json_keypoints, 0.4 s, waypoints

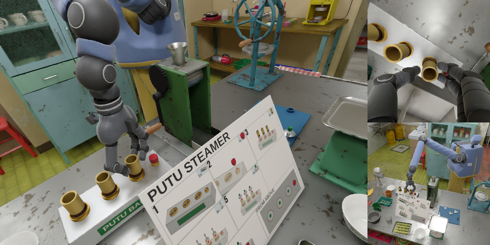R 207 -972 137, 0 -1 -100, 16 99 -1, 38, tips 0 -31 176, 15 30 177, -15 30 177. Base. Camera 470 -1295 529, -23 77 -59, 97 20 -11
{"arm": {"points": [206.4, -971.4, 257.2, 201.8, -1001.1, 137.4, 211.4, -943.6, 137.0], "thumb": [0.0, -31.0, 176.2], "index": [15.2, 29.5, 177.4], "middle": [-15.2, 30.1, 177.5]}, "base": [0.0, 0.0, 0.000]}

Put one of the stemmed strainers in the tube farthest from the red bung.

{"arm": {"points": [215.3, -966.3, 304.9, 210.5, -997.7, 185.2, 220.6, -936.9, 184.7], "thumb": [0.0, -32.2, 176.1], "index": [15.2, 31.4, 178.4], "middle": [-15.2, 31.4, 178.5]}}
